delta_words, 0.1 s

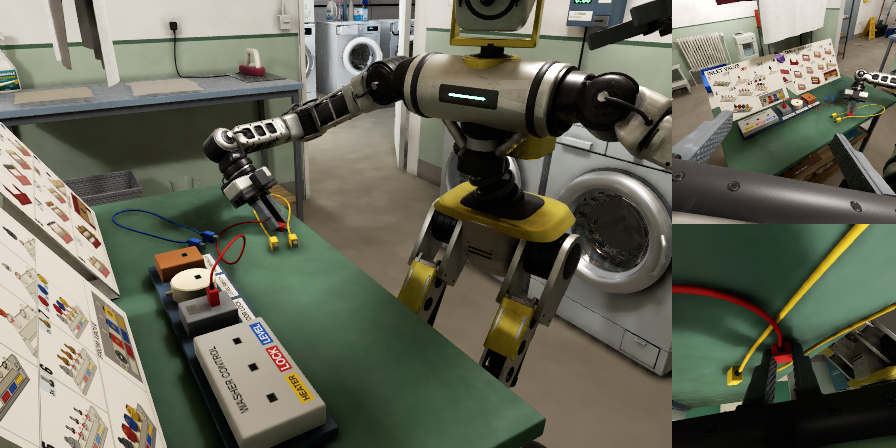R -132 444 992, 58 75 -32, 49 0 87, 19. L 346 36 654, -95 31 -1, 9 30 95, 110. Base. Camera 461, 0 41 91, 100 1 0

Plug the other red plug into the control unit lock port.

R left 18 up 14 away 10 tipaway 0 close 19 B500500500
